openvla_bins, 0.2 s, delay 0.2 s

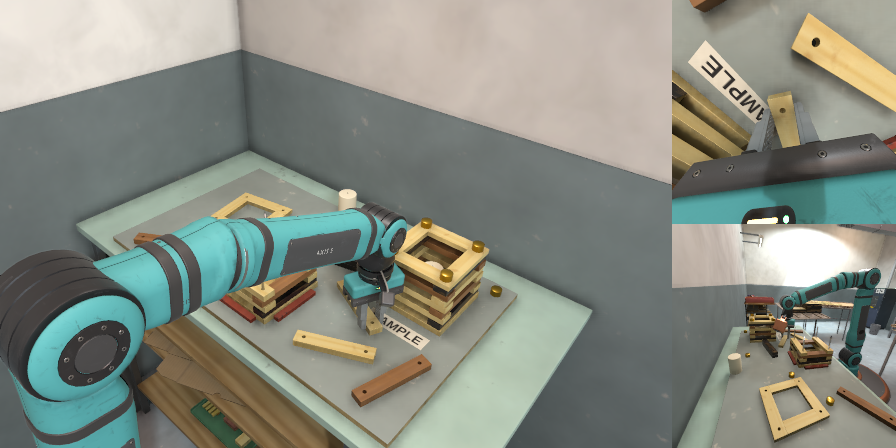R 71 195 1059, -3 82 57, -91 21 -35, 29. Base. Camera 789, 2 -82 -57

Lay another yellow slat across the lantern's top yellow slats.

128 123 124 128 128 128 52 128 128 128
